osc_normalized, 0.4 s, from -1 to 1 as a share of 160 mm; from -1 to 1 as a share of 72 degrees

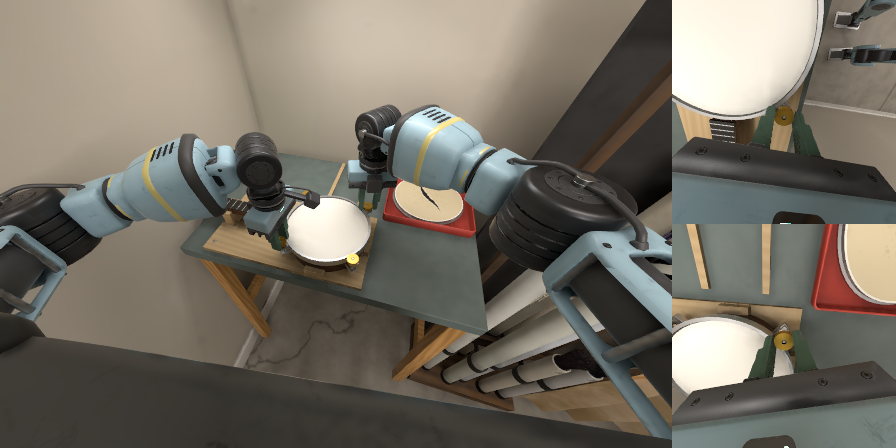R 616 -11 74, 0 0 -100, 17 -99 0, 25. L 471 182 75, 0 1 -100, -98 20 1, 25. Base. Camera 164 11 502, 65 9 -75, 14 -99 0

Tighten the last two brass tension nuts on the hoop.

[0.000, 0.000, 0.000, 0.000, 0.000, -0.698, 0.64, -0.005, -0.002, -0.002, -0.004, 0.000, -0.695, 0.65, 0.000, 0.000, 0.000]
